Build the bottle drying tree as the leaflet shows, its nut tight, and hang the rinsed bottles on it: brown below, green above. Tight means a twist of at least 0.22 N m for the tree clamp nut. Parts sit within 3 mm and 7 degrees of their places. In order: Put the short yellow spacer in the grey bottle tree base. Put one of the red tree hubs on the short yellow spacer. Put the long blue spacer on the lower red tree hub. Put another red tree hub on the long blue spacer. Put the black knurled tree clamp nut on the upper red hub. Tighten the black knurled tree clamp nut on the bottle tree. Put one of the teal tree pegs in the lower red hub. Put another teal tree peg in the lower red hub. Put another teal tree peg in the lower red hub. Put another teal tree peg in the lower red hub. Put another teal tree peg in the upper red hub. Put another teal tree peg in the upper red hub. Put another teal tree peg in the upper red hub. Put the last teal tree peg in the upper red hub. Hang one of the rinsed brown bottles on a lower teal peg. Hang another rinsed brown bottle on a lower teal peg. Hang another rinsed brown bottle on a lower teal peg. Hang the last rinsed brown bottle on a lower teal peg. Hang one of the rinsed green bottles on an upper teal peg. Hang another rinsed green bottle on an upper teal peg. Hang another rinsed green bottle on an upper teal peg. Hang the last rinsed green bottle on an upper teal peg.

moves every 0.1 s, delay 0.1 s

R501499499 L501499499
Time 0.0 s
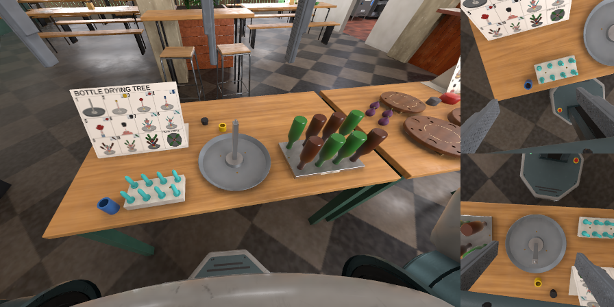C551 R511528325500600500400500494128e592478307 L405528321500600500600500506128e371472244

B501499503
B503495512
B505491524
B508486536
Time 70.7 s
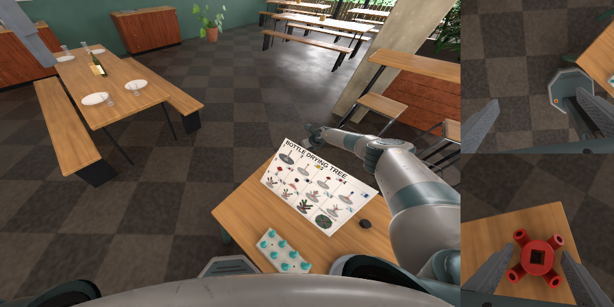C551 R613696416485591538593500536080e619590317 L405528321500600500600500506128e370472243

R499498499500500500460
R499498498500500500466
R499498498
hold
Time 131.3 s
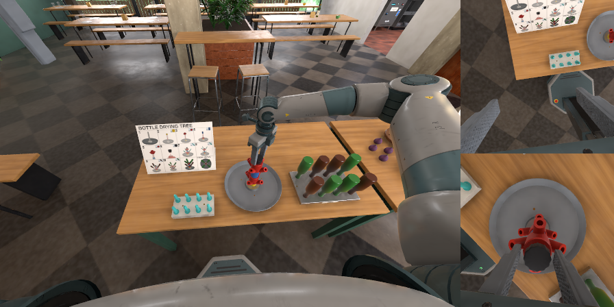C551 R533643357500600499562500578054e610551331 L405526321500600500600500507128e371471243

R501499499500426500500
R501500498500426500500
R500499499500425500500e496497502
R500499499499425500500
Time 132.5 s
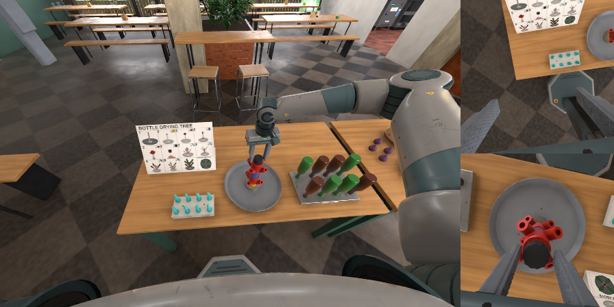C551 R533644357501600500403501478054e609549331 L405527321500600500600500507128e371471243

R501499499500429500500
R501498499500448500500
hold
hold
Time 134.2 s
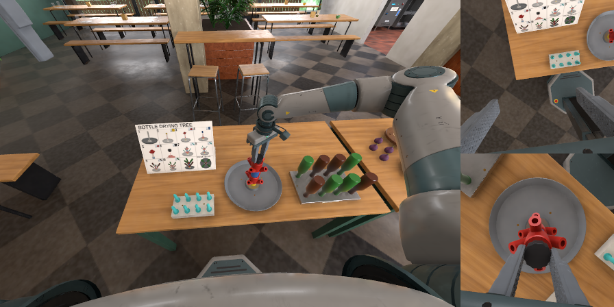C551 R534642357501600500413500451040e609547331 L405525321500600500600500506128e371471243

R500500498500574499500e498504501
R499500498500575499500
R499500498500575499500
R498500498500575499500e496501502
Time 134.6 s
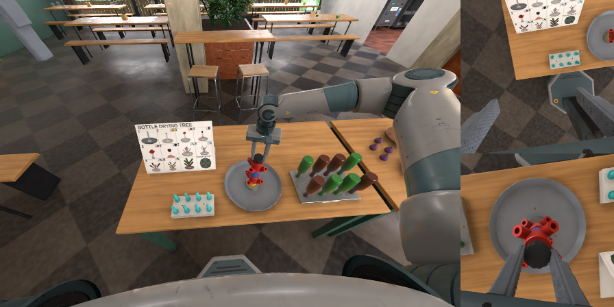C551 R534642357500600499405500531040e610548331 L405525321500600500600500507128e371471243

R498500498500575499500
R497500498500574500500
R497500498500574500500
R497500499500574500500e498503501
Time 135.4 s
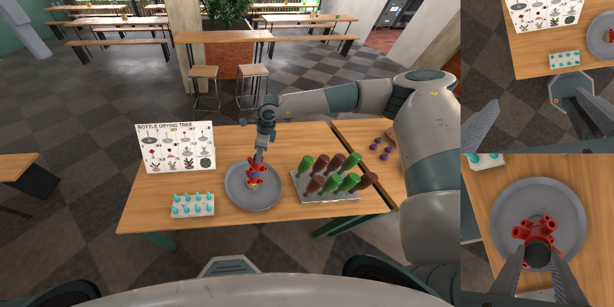C551 R534642357501600499538501592040e610549331 L405524321500600500600500507128e371471243

R497500501501575500500
R497500502502574500500
R497500502502574500500
R498500502502572500500e498503501
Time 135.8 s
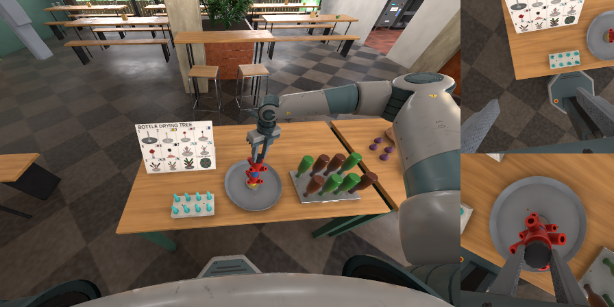C551 R534642357500600499594501534040e611550331 L405525321500600500600500506128e371471244

R498500502502562499500
R499500502502549499500
R499500502501539499500
R499500502501534499500
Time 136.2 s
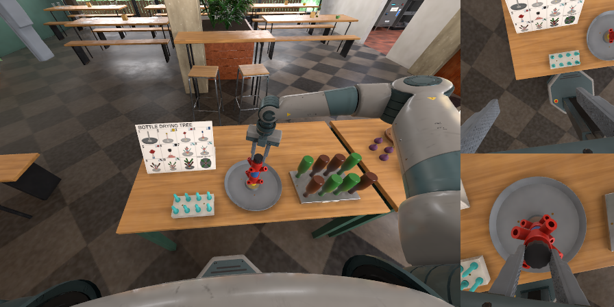C551 R533642357500600500593500464040e611552331 L405525321500600500600500507128e371471244

R500500502501532499500
R500500502501531499500
R500500502501531499500
R500500502501530499500e497499502
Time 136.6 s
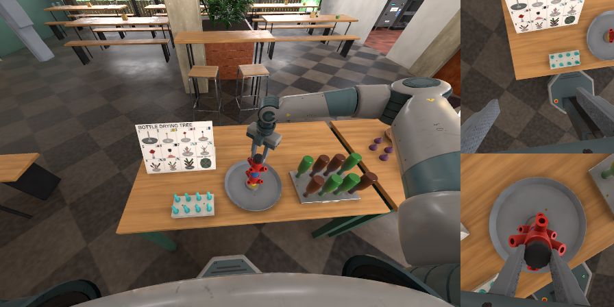C551 R533642357500600500575500433040e611553331 L405525321500600500600500507128e371471244

R500500502500522500500
R500500502500513500500
hold
hold
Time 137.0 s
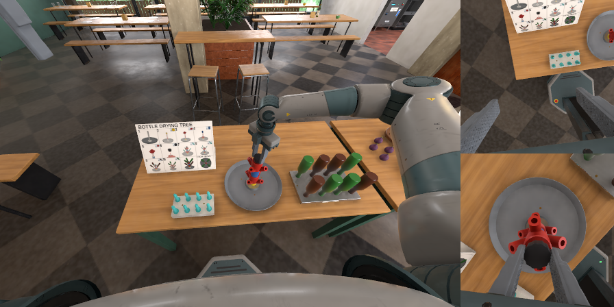C551 R533642357500600500555500416040e611552331 L405525321500600500600500507128e371471244

hold
hold
R501499501501501500520
hold
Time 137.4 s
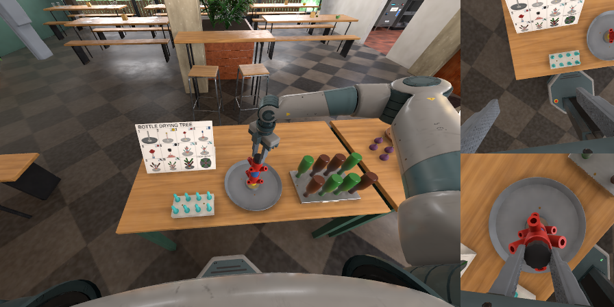C551 R533642357500600500554500416041e611552331 L405525321500600500600500507128e371471244

R500498500
R500496499
R500492498
R500488498
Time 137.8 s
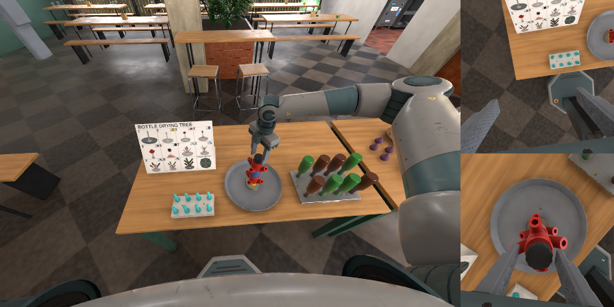C551 R533641357500600501553500415060e611552330 L405525321500600500600500507128e371471243

R500483498
R498480498500498499500
R491486492501495499500
R482495485502490499500
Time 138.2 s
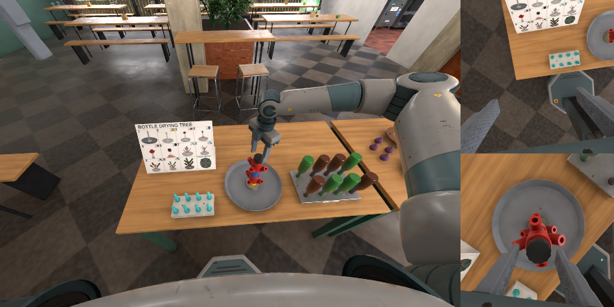C551 R533636357500600501554501416060e612550330 L405525321500600500600500507128e371471243

R470507476503484498500
R460517470503479498500
R454524466504475498500e455513519 Le501499503
R451528464504474498500e449516519
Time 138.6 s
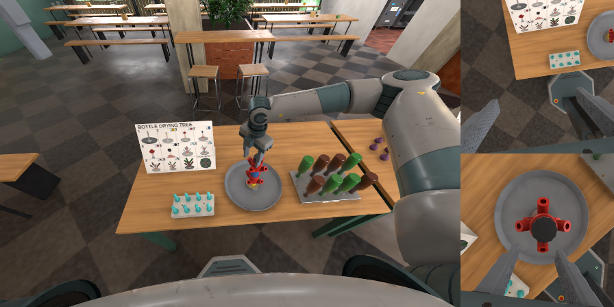C551 R523639350502600504567502426060e605550334 L405525321500600500600500507128e371471243

R450530463505473498500e445517518
R450532463505474498500
R450532463505474499500
R451533463505474499500
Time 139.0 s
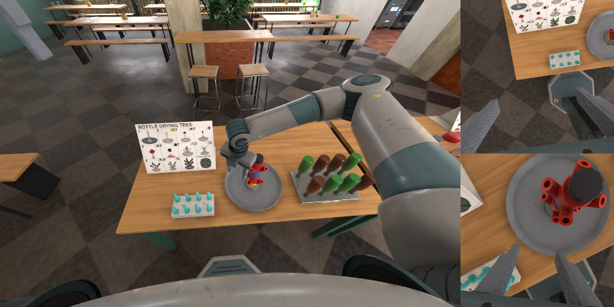C551 R507649339503599510586502449060e588555340 L405525321500600500600500507128e372471243

R451533463505474499500
R451533464505474498476e435526503
R452533464504475498500e435523500
R453532465504475498500
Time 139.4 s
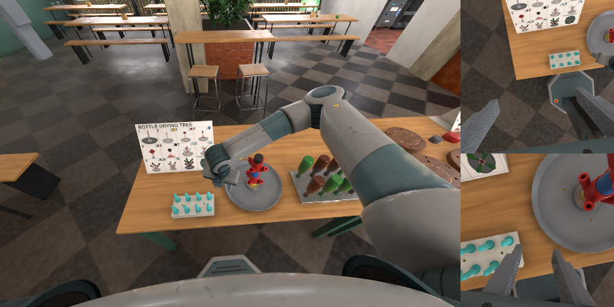C551 R491660328502599516597502476036e569564342 L405525321500600500600500506128e372471243

R458529468504478499500
R464525473504481499500
R474518480503486500500
R482512486502490500500
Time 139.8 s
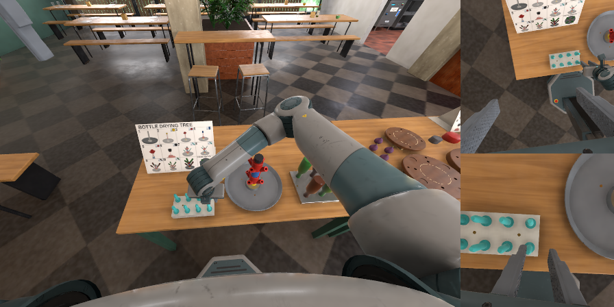C551 R478670319500598520600500500036e550571341 L405525321500600500600500507128e372471243

R491506492
R496503495
hold
hold
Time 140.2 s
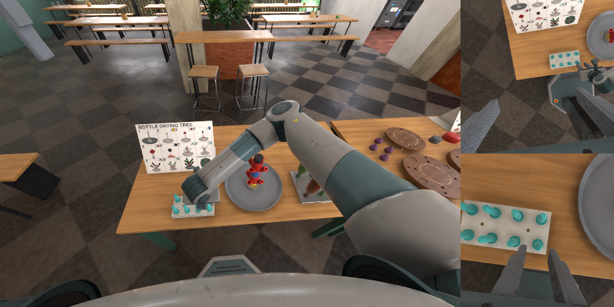C551 R474672316498598521600500506036e544574340 L405525321500600500600500506128e372471243

R501499499
hold
hold
hold
R502499500
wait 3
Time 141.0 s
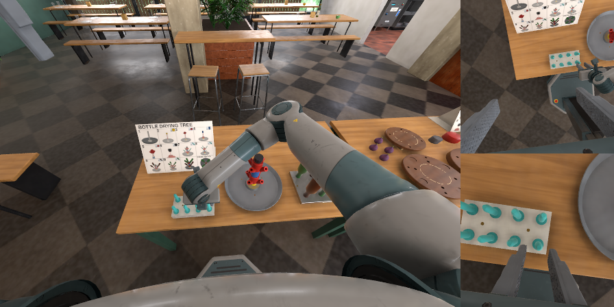C551 R474672316498598521600501506036e544574340 L405525321500600500600500507128e372471243

R501503500 Le498495503
R501509501
R502518503
R502527504
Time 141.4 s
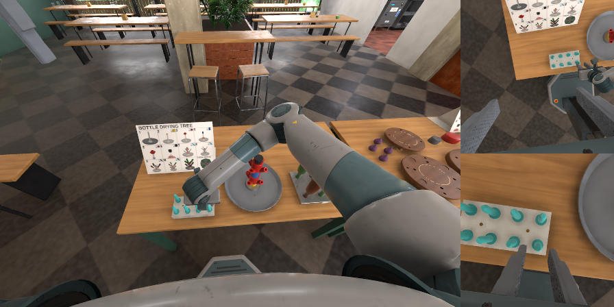C551 R474675316498598521600500506036e544576340 L405527321500600500600500507128e372471243

R502531506
R502531506e499519494
R501524505
R501517503
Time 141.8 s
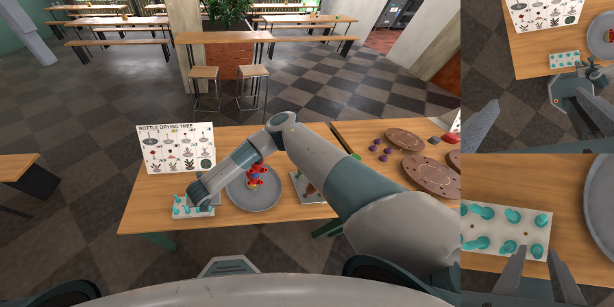C551 R475685318498598521600500506036e545582338 L405527321500600500600500507128e371471243

hold
hold
R501501499
hold
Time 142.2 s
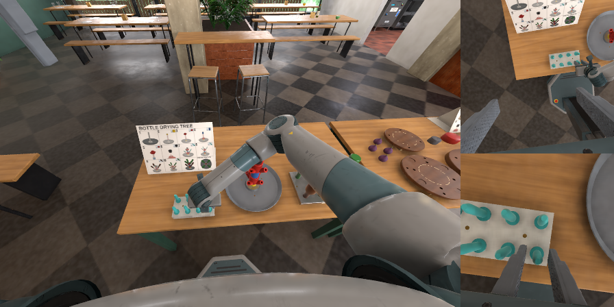C551 R475689319498598521600500506036e545585337 L405527321500600500600500506128e371471243

R501500499500500500464
R501499499
hold
hold
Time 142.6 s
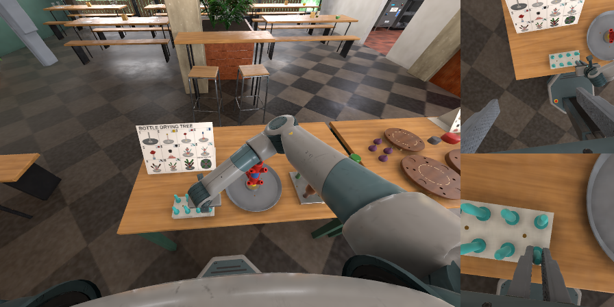C551 R475689319498598521600500506014e545585337 L405527321500600500600500507128e371471243

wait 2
R501492499
R501484499
R501469499
R501457500e502469509
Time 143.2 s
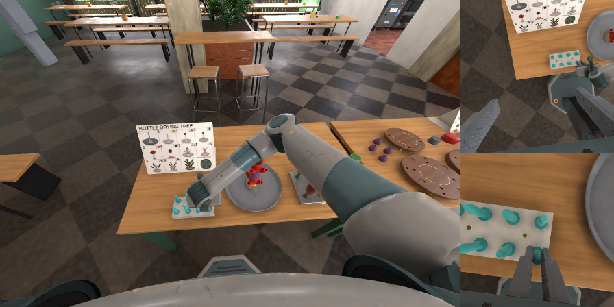C551 R475686319498598521600500506014e545584337 L405527321500600500600500507128e371471243

R501446500e502461510
R502441500e503457510
R504445504499499500500e509460509
R508454511498499501500e518465508
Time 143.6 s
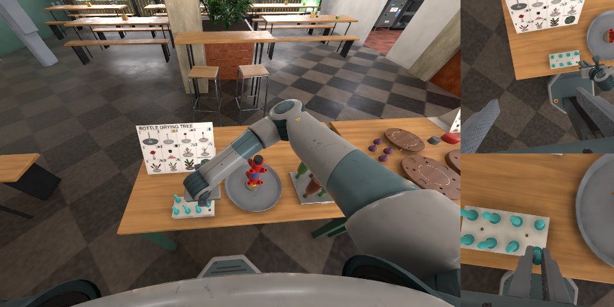C551 R475670319498598521600501506014e546574340 L405527321500600500600500506128e371471243

R517466526497498503500
R526475541495497505500
R532483553494495506500
R536490559494495507500e569485499
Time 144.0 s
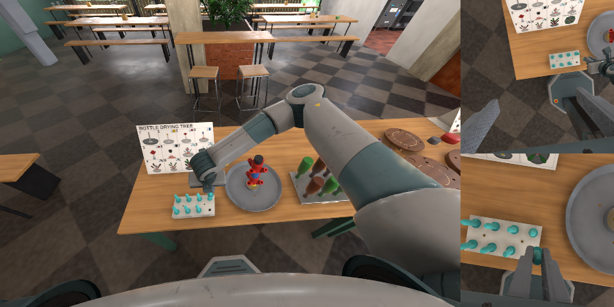C551 R480659328495598517600504509014e556563343 L405527321500600500600500507128e372471243

R537495560494495507500e565488496
R537498561494495508500
R537499561494495508500
R538500561494494508500
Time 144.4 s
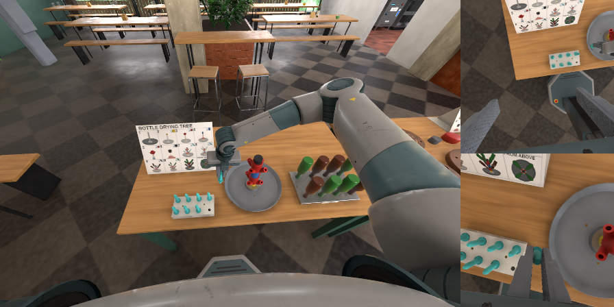C551 R491657347486599509598512514014e577558342 L405527321500600500600500507128e371471243

R542501558494494509500
R545502556493494509500
R549502552493494510500
R552502548493493511500
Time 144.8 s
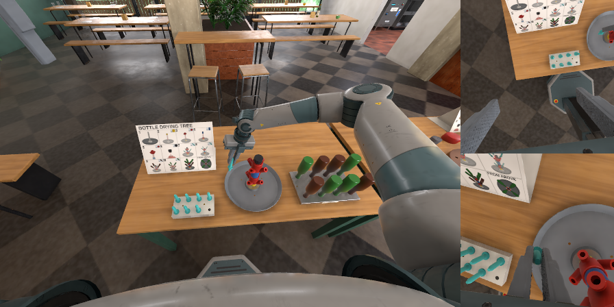C551 R504658366477597500595523519014e593560338 L405526321500600500600500507128e371471243

R557502541492493512500
R561502534492492513500
R565502523491492513500
R568503512491491514500
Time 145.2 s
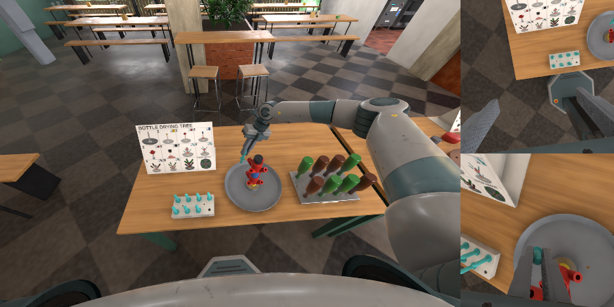C551 R522659379465593489590537523014e604567333 L405526321500600500600500507128e371471243

R568507502491491515500
R564511494492491515500
R550518487493493513500
R533524482494494509500e503522491
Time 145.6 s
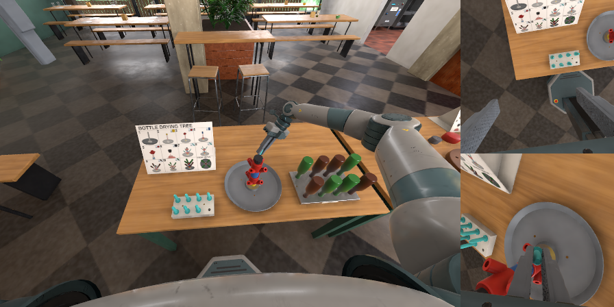C551 R543661381452584476580553527014e613575326 L405526321500600500600500506128e371471243

R515524483496496505500
R504519486
R499511491
hold
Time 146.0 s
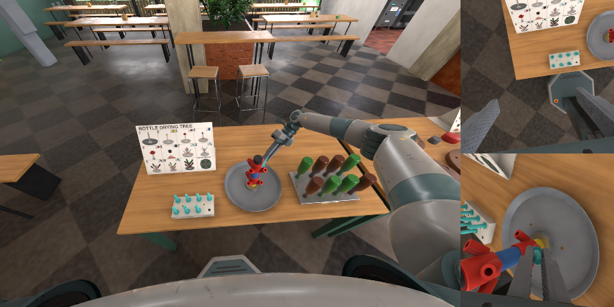C551 R548669376448580470575560528014e615582323 L405527321500600500600500506128e370471243

hold
hold
hold
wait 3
R499499498
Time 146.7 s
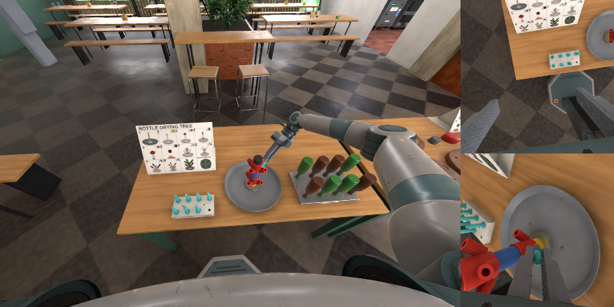C551 R548670375448580470575559528014e615582323 L405527321500600500600500507128e370471243

hold
R499499499
hold
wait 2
R498502497500500501500
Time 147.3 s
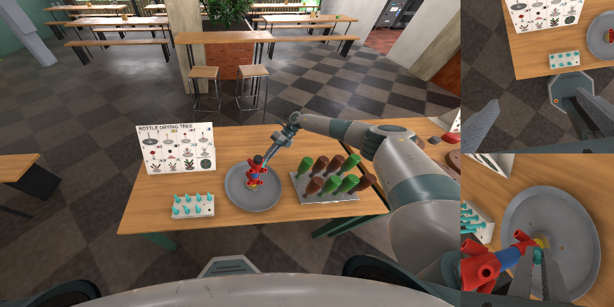C551 R548670375448580470575559528014e615582323 L405527321500600500600500506128e370471243

R497506495500501501500
R495509494
R495510493
R493511492
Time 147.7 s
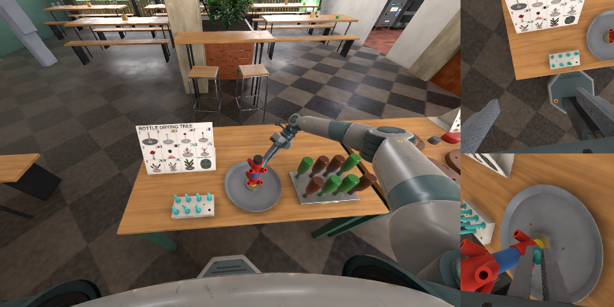C551 R547672374447580471575560527014e615583323 L405527321500600500600500506128e370471243

R492513490
R491513490
R493510492
R495506495
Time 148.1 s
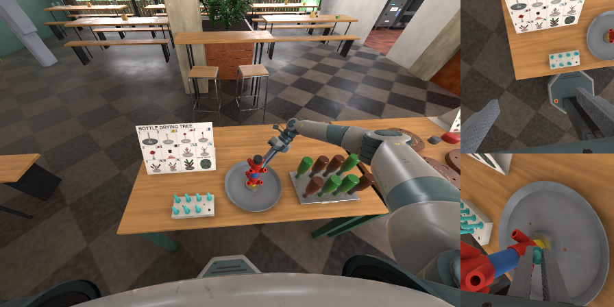C551 R545677371447580471575560527014e615586322 L405527321500600500600500507128e370471243

hold
hold
R498500498501500501516
R499500498
hold
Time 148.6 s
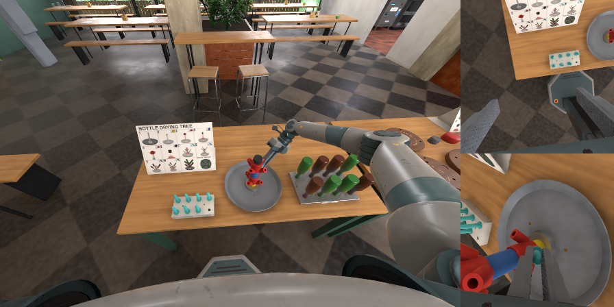C551 R544677371447580471575560528015e614586322 L405527321500600500600500507128e370471243

R502497500500500500500
R504493501
R508488503
R515477507
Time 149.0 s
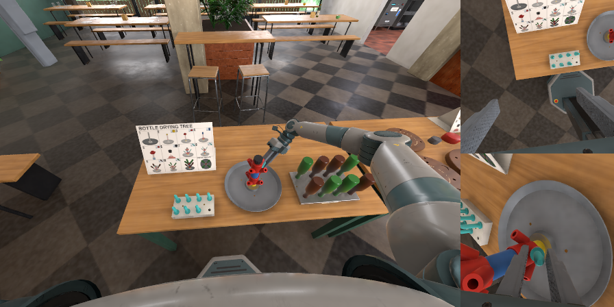C551 R544677371447580471575560528030e615586321 L405527321500600500600500507128e371471243

R520466512501500500500
R518458517503497501500
R508458518506493501500
R489465520511487502500
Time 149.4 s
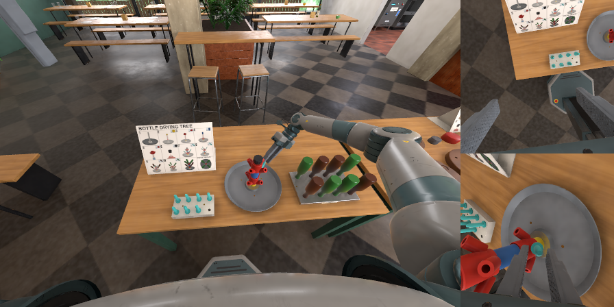C551 R549668374447580471575560529030e618582321 L405527321500600500600500506128e370471243

R470476520516482502506
R452487518519478503500
R440495514521476503500
R435500505522475503500
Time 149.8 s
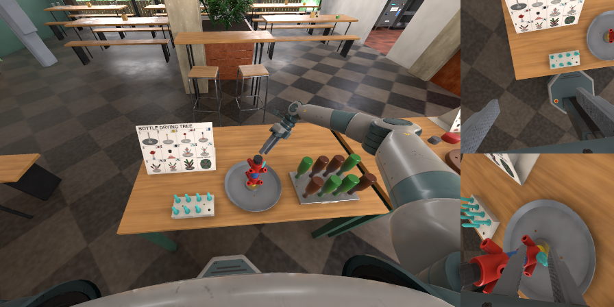C551 R543660381450583475567556549036e613577325 L405527321500600500600500507128e370471243

R433503493522475503500e474500513
R435504478522475503500
R439504466521476502500
R444503456519477502500
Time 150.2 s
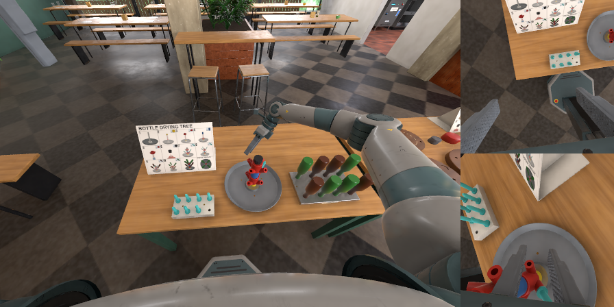C551 R522660381454587481547542577036e605577330 L405527321500600500600500506128e371471243

R449502449517478501500
R453502443515480501500
R457503440514481501500
R459505438513482501500
